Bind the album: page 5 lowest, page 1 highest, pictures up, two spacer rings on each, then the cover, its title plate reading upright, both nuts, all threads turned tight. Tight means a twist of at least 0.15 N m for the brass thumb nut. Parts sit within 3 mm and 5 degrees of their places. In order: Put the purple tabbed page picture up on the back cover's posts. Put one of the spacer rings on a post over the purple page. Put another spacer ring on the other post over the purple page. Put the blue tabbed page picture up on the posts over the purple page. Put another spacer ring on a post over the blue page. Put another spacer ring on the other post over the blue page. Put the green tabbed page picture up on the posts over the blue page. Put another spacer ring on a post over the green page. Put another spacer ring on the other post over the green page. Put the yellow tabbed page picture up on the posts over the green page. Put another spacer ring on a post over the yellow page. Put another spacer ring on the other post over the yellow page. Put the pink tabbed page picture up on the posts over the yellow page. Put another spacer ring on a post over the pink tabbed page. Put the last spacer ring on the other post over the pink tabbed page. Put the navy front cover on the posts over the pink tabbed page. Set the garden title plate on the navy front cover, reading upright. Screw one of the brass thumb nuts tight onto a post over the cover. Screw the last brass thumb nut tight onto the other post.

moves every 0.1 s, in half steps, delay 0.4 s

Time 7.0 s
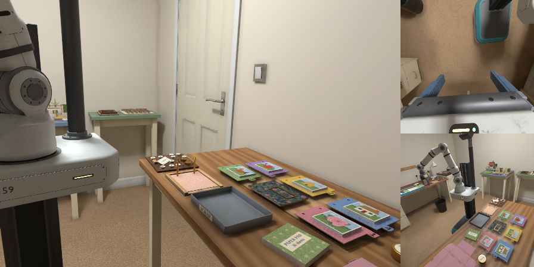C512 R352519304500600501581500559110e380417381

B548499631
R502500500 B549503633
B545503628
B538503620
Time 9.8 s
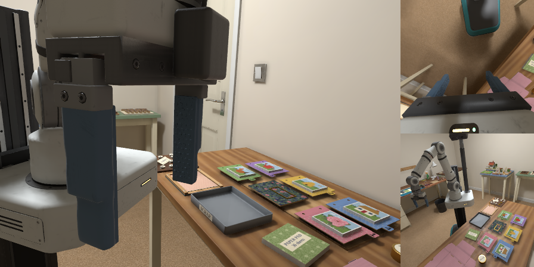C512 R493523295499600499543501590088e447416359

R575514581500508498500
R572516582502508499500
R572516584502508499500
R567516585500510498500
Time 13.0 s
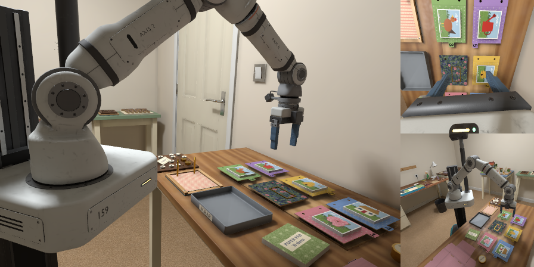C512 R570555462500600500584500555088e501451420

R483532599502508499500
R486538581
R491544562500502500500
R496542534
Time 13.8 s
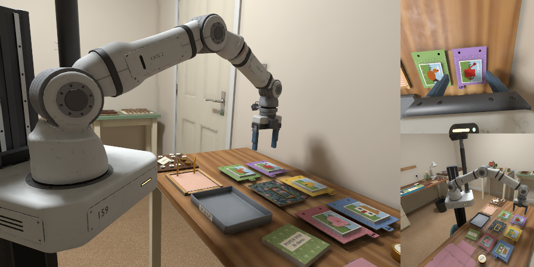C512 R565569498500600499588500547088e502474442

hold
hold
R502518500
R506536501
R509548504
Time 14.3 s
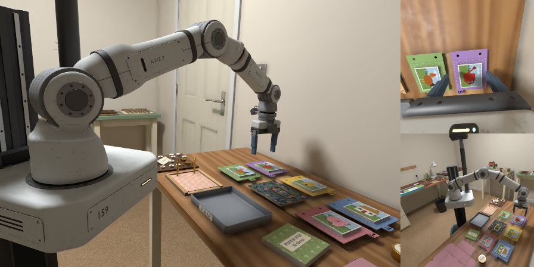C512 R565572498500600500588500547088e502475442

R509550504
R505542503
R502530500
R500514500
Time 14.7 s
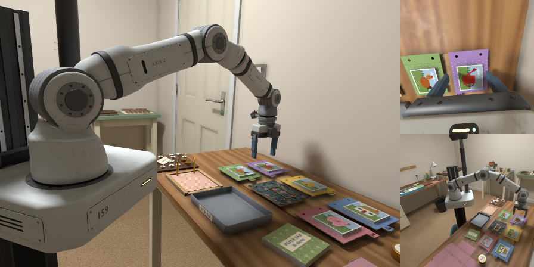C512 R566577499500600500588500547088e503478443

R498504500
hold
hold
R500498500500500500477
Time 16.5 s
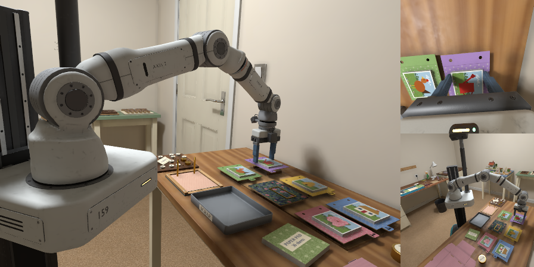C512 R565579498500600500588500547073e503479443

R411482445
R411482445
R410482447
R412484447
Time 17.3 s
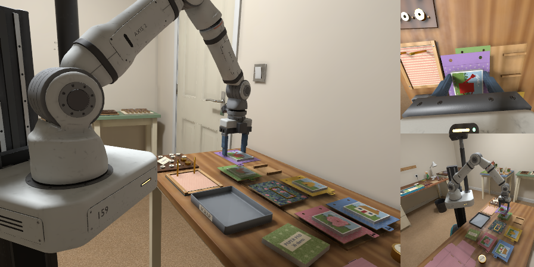C512 R531568478501600500588499547073e484444431

R427492455
R441496465
R464504479
R482510489
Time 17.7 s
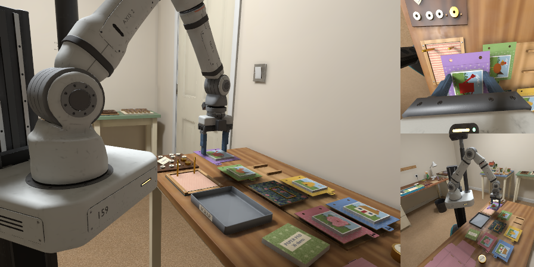C512 R511565466501600500588499547073e473432425

hold
hold
hold
R500500500
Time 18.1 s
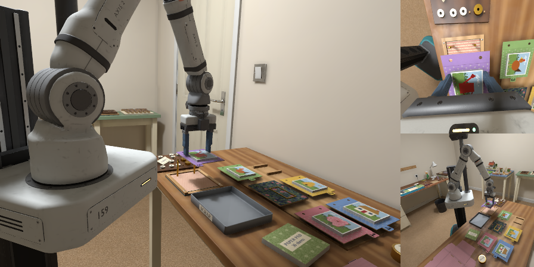C512 R498564459500600500588499547073e466427420

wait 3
R500502502
R497504505
R496506507
R496506507
R496506507
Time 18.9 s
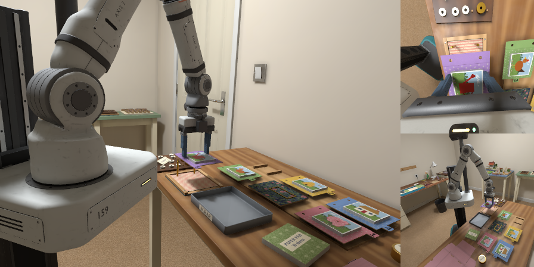C512 R497565458500600500588500547073e467428421

R496506507
R496506507
R496506507
R494506507
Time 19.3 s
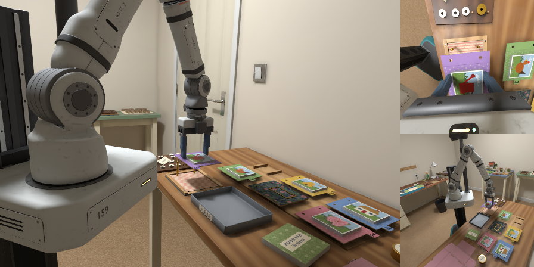C512 R497566460500600500588500547073e467429423

R494506507500502500500
R496506507
R496506509
R496508507
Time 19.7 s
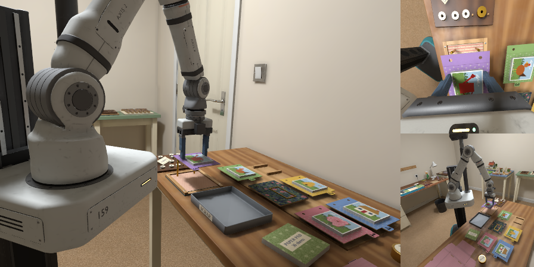C512 R496568461500600500588500547073e467429424

R497508505
R497508503
R497510503
R500510502
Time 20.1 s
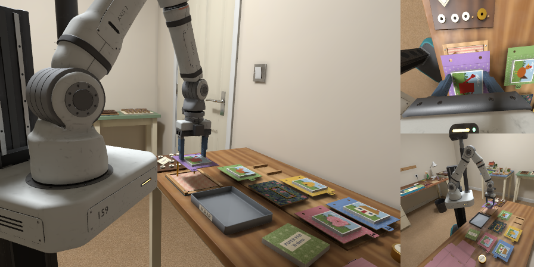C512 R495569463500600500588500547073e467430426

R500510500
R500510498
R500510500
R500510500
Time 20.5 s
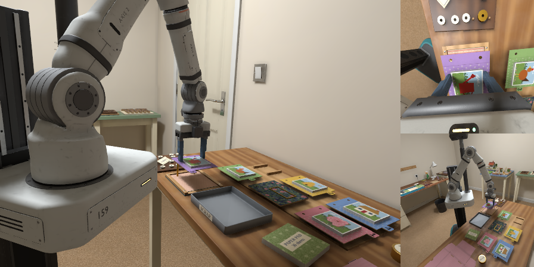C512 R494571464500600500588500547073e468432428

R500512500
R500512500
R500510500
R500510500
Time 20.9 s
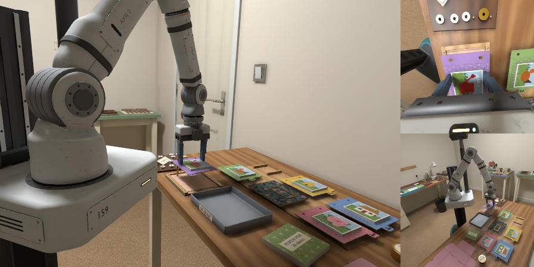C512 R494573464500600500588500547073e469433429

R500510500
R500510500
R500510500
R500510500
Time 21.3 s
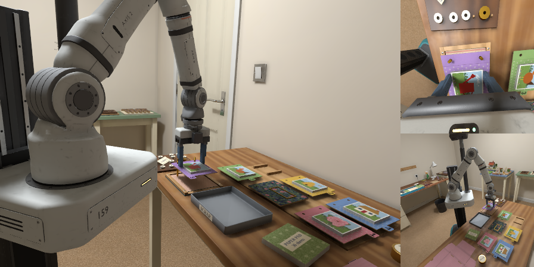C512 R494576464500600500588500547073e470434431

R500510500
R500510500
R500510500
R500512500
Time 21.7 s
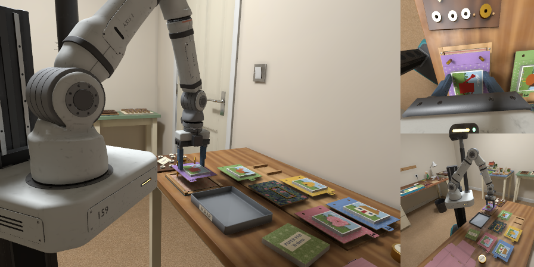C512 R494578464500600500588500547073e471436432

R500512500
R500510500
R500510498
R500510498
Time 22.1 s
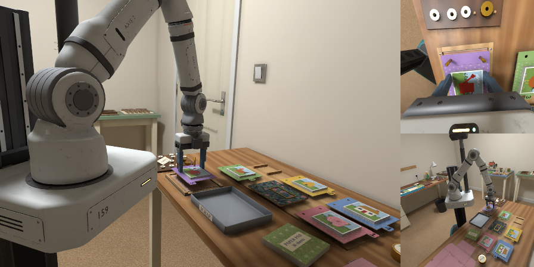C512 R494581464500600500588500547073e472437433

R500510500
R500510500
R500510500
R500510500
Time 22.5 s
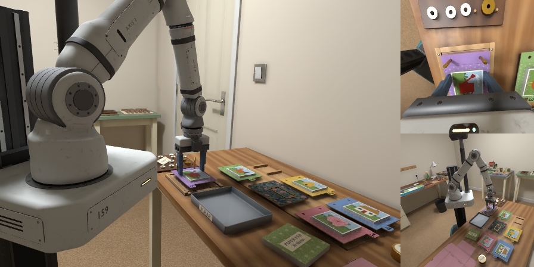C512 R494583464500600500588500547073e473440435

R500510500
R500508500
R500504500
R500500500
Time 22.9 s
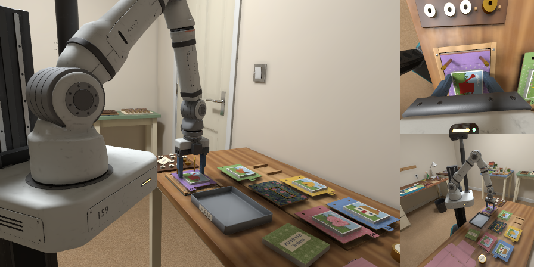C512 R494585464500600500588500547073e474441436

hold
hold
hold
hold
hold
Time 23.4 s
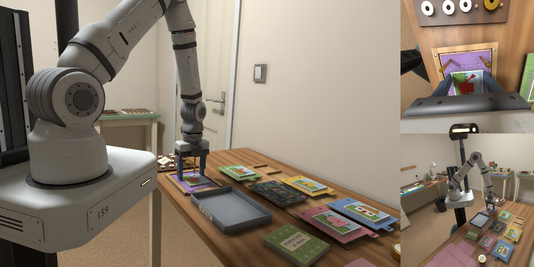C512 R494587464500600500588500547073e475442437

R500500500500500500510
R500500500500500500509
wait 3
R500488500
R500472500
R498452500
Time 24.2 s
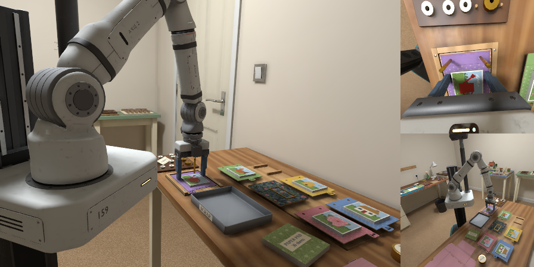C512 R494587464500600500588500547082e475442437

R498436500
R497434503
R496444507
R489460526
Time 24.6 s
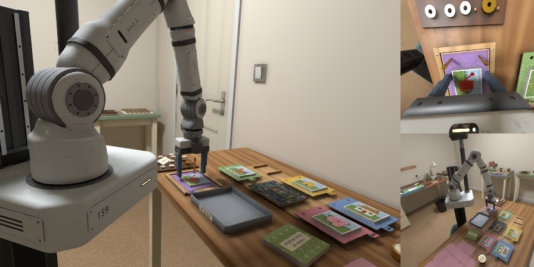C512 R494583464500600500588500547082e474440436

R482474549
R472488571
R464500586
R462508596
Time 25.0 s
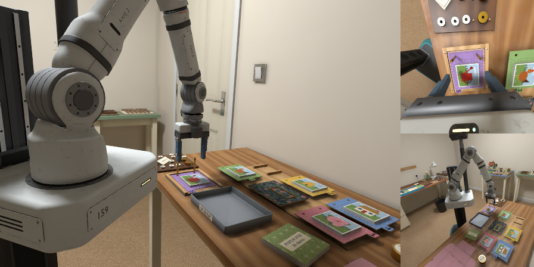C512 R494570465500600500589500546082e467432428

R462512596
R462514596502498500500
R462514594
R462514594
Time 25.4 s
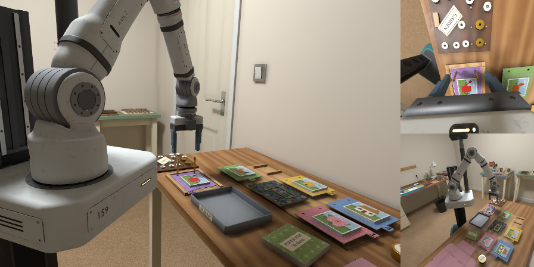C512 R488568481500600500589500547082e463433433

R463516592
R467518582
R473518567
R481518545
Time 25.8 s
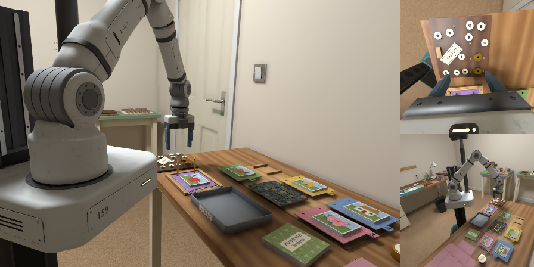C512 R480571502500600500588500547082e459441445

R490518524
R496514509
hold
hold
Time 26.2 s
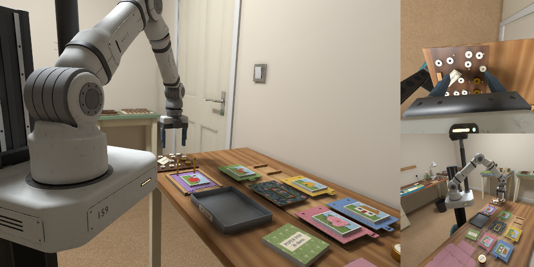C512 R473575519500600500588500547082e455450455

hold
hold
R502504500500500500460
R502510500500500500460
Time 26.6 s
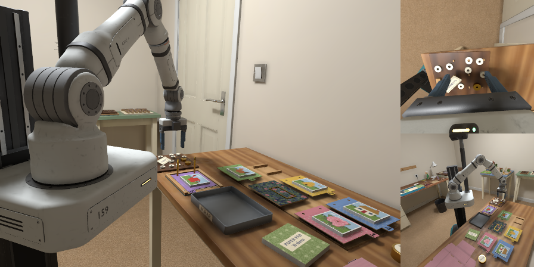C512 R472577521500600500588500547082e454453458

R502512500500500500460
R502512500
R502516500
R502522500
R502526500
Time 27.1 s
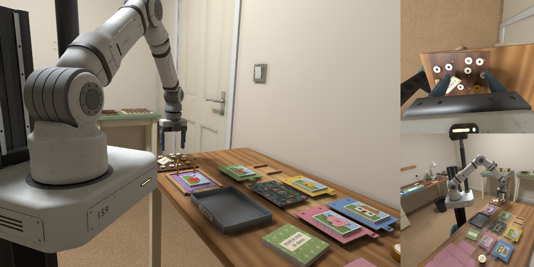C512 R473579521500600500588500547082e455454458

R500526500500500500460
R500526500500500500460
R500524500500500500467
R500514500
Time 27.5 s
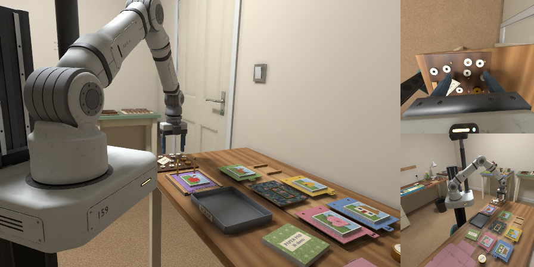C512 R473583521500600500588500547072e455456460

hold
hold
hold
hold
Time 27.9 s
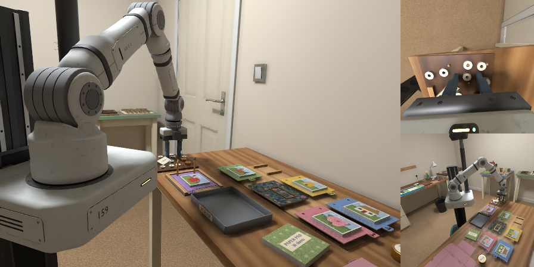C512 R473588521500600500588500547042e456460462

hold
R500500498500500500486
hold
hold
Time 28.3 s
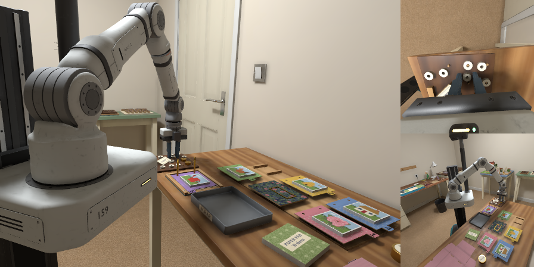C512 R473588521500600500588500547026e456460462

hold
R500496500500500500492
R500482500
R500466498
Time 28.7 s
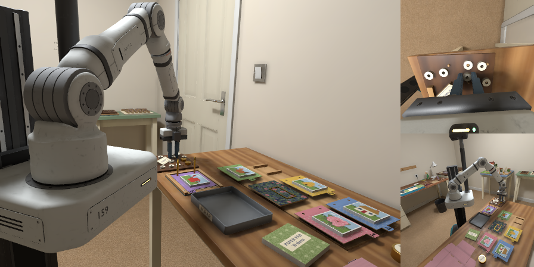C512 R473588521500600500588500547019e456460462

R504452491
R514446479
R528448455
R538456431
R546466417
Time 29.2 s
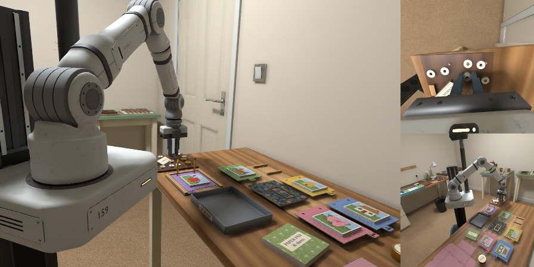C512 R473585521500600500588500547019e456458461

R551474414
R551480412
R551482412
R549484411
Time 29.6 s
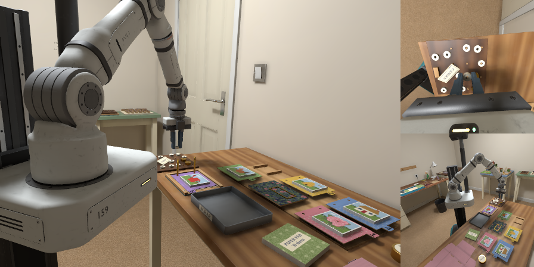C512 R478574511500600501588500547019e458447452

R548486415
R541492428
R533498444
R519508466
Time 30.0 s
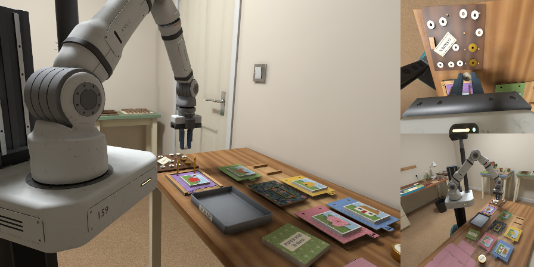C512 R489569492500600501588500547019e463438440

R510512484
R503510495
hold
hold
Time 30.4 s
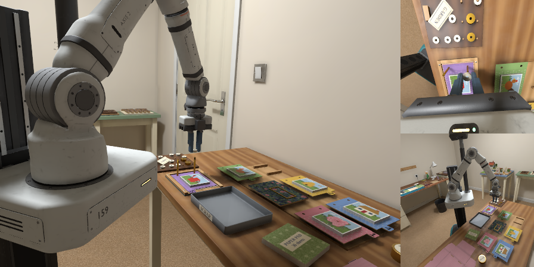C512 R498568476500600500588500547019e468434431

hold
hold
hold
hold
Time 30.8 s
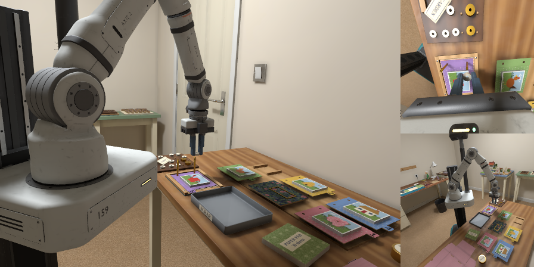C512 R498569474500600500588500547019e468434431

R500500502
R497504505
R496506507
R496506509
R496506509
R494506507
R497508505
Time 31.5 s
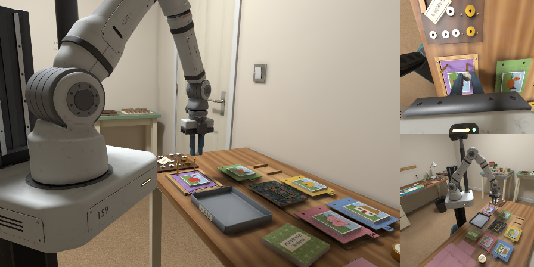C512 R498570475500600500588500547019e468435432

R497508503
R500510502
R500512500
R500512498
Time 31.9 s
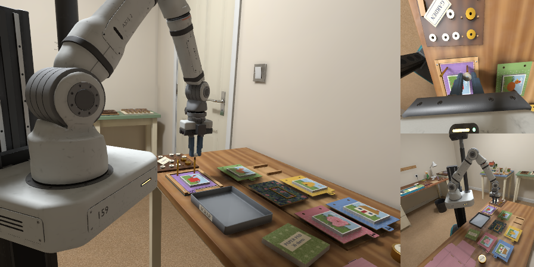C512 R497572477500600500588500547019e468436434

R500510498
R500510500
R500510500
R500510500
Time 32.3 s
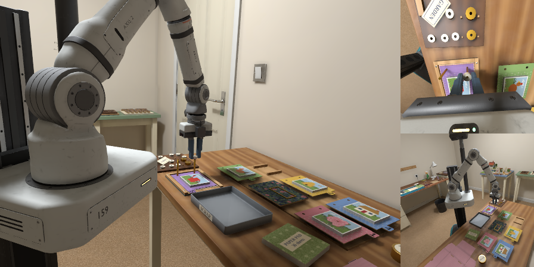C512 R497574477500600500588500547019e469437435

R500500500
hold
hold
hold
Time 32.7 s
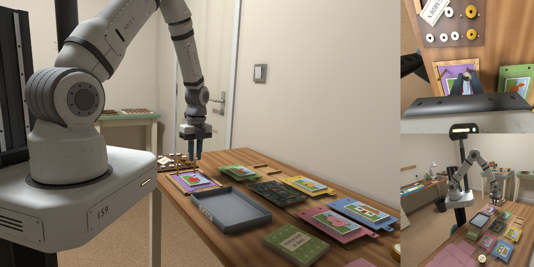C512 R497575477500600500588500547019e470438436

hold
hold
hold
R500498502
R500500502
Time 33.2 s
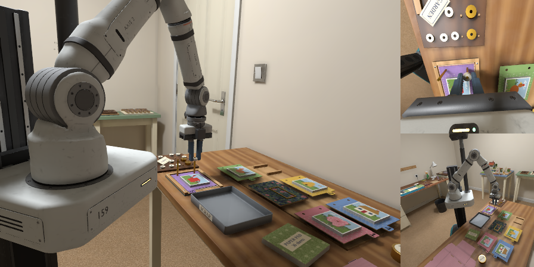C512 R497575477500600500588500547019e470438436

R500504500
R500510500
R500514500
R500500500
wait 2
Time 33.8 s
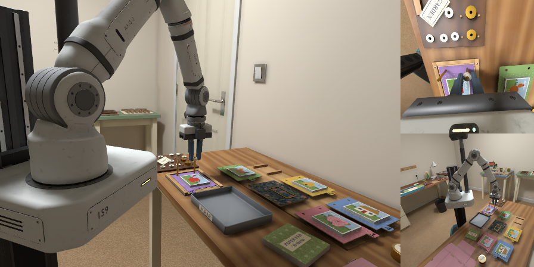C512 R497575477500600500588500547019e470438436

hold
hold
hold
hold
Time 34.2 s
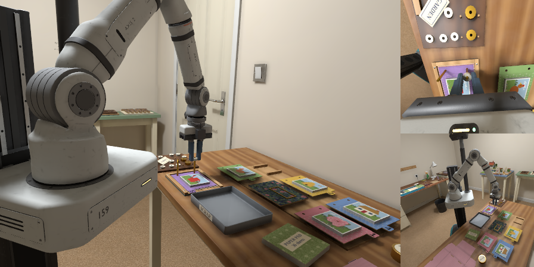C512 R497575477500600500588500547019e470438436

hold
R502502500
hold
R500504500
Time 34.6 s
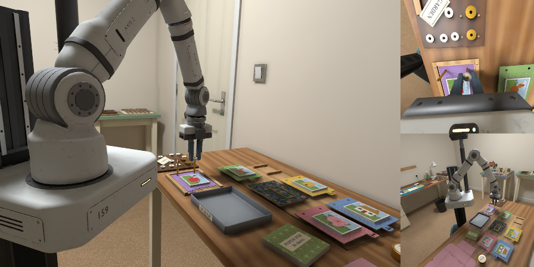C512 R497575477500600500588500547019e470438436

R500508500
R500510500
R500510500
R500510500
R500510500
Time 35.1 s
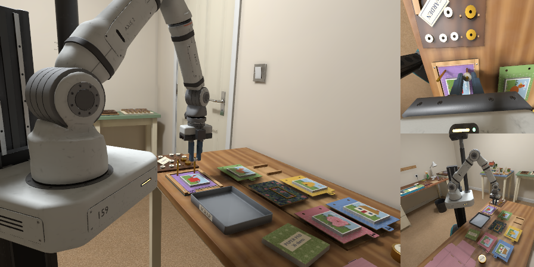C512 R497576477500600500588500547019e470439436

R500512500
R500512500
R500510500
R500510500
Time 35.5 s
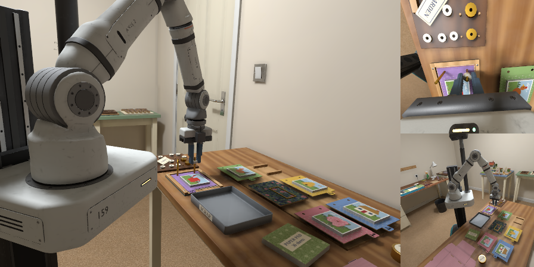C512 R497578477500600500588500547019e471440438

R500510500
R500512500
R500512500
R500510500
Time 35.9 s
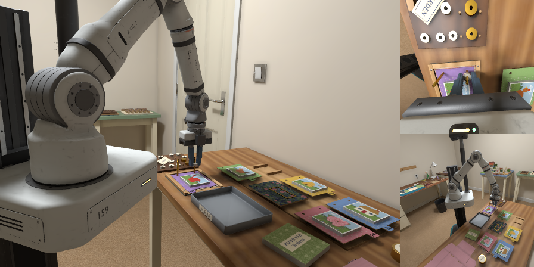C512 R497581477500600500588500547019e472442439

R500510500
R500510500
R500512500
R500512500
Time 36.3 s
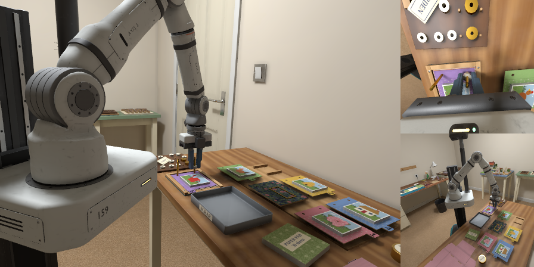C512 R497583477500600500588500547019e473443440

R500510500
R500510500
R498510500
hold
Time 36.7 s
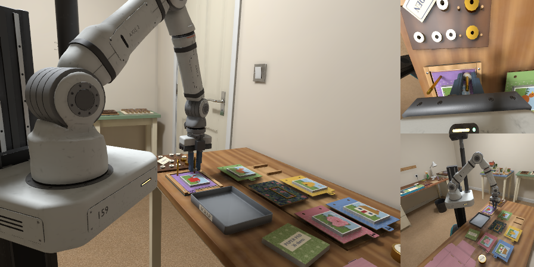C512 R497586477500600500588500547019e473445442

hold
hold
R500500500500500500510
R500500500500500500507
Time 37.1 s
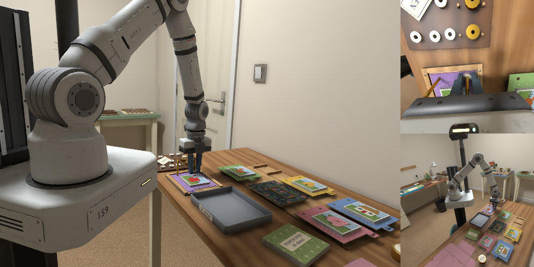C512 R497588477500600500588500547019e474446443

hold
hold
R500494500
R500478500
R499460504
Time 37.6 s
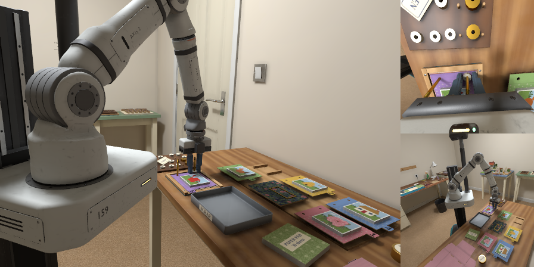C512 R497588477500600500588500547026e474446443

R496450517
R490452541
R481466567
R474480588
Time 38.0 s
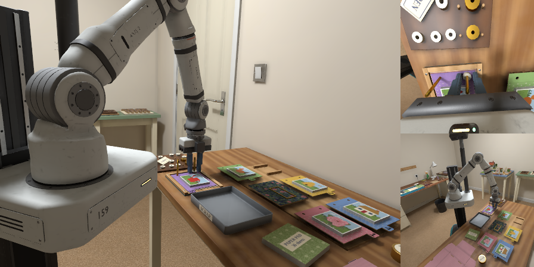C512 R497586478500600500588500547026e473445442

R471494598
R470502602
R470506602
R472510596
